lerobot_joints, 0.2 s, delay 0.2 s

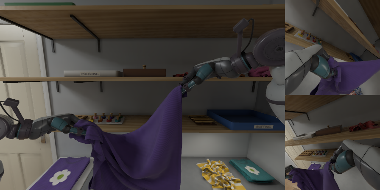R joints 89 47 -20 119 81 -88 74, 598 -149 1512, 10 73 -68, 99 -1 13, 0, tips 22 48 154, 31 64 155, 7 62 154. L joints 48 37 11 123 85 -83 64, 593 222 1347, -2 -92 -38, -100 2 1, 0, tips 24 -46 154, 30 -65 156, 11 -61 155. Torso joints 523. Base. Head 0 9. Camera 176 0 1557, 99 0 -15, 0 -100 0
{"right_j1.pos": 88.8, "right_j2.pos": 46.7, "right_j3.pos": -20.0, "right_j4.pos": 119.1, "right_j5.pos": 80.9, "right_j6.pos": -87.5, "right_j7.pos": 74.2, "right_grip.pos": 0, "right_thumb_x.pos": 21.5, "right_thumb_y.pos": 47.8, "right_thumb_z.pos": 153.6, "right_index_x.pos": 30.9, "right_index_y.pos": 63.9, "right_index_z.pos": 155.4, "right_middle_x.pos": 7.1, "right_middle_y.pos": 61.8, "right_middle_z.pos": 153.7, "left_j1.pos": 48.4, "left_j2.pos": 36.7, "left_j3.pos": 11.1, "left_j4.pos": 123.1, "left_j5.pos": 84.8, "left_j6.pos": -83.1, "left_j7.pos": 64.4, "left_grip.pos": 0, "left_thumb_x.pos": 23.6, "left_thumb_y.pos": -46.0, "left_thumb_z.pos": 154.1, "left_index_x.pos": 30.2, "left_index_y.pos": -65.2, "left_index_z.pos": 155.6, "left_middle_x.pos": 10.6, "left_middle_y.pos": -61.2, "left_middle_z.pos": 155.3, "t1.pos": 523.0, "forward.pos": 0.0, "left.pos": 0.0, "turn_left.pos": 0.0, "pan.pos": 0.0, "tilt.pos": 8.7}

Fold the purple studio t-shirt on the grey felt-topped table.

{"right_j1.pos": 100.9, "right_j2.pos": 42.0, "right_j3.pos": -25.5, "right_j4.pos": 113.9, "right_j5.pos": 78.8, "right_j6.pos": -93.7, "right_j7.pos": 73.7, "right_grip.pos": 0, "right_thumb_x.pos": 26.4, "right_thumb_y.pos": 87.3, "right_thumb_z.pos": 134.8, "right_index_x.pos": 27.8, "right_index_y.pos": 35.7, "right_index_z.pos": 141.9, "right_middle_x.pos": 6.8, "right_middle_y.pos": 51.5, "right_middle_z.pos": 148.1, "left_j1.pos": 43.0, "left_j2.pos": 36.4, "left_j3.pos": 7.3, "left_j4.pos": 126.2, "left_j5.pos": 78.4, "left_j6.pos": -82.5, "left_j7.pos": 60.1, "left_grip.pos": 0, "left_thumb_x.pos": 26.2, "left_thumb_y.pos": -87.5, "left_thumb_z.pos": 134.0, "left_index_x.pos": 28.2, "left_index_y.pos": -36.4, "left_index_z.pos": 141.5, "left_middle_x.pos": 6.6, "left_middle_y.pos": -48.1, "left_middle_z.pos": 147.5, "t1.pos": 523.3, "forward.pos": 0.0, "left.pos": 0.2, "turn_left.pos": 0.0, "pan.pos": 0.0, "tilt.pos": 8.9}
